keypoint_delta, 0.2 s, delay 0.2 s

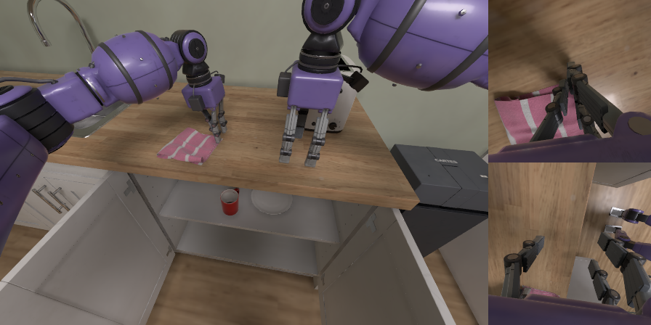R 124 265 348, 0 100 1, -22 1 -97, 88. L -85 349 525, 19 98 3, 94 -17 -30, 7. Camera 1282, 0 68 73, 100 0 0

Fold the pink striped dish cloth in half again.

R500500501 L488513504528488492538493488
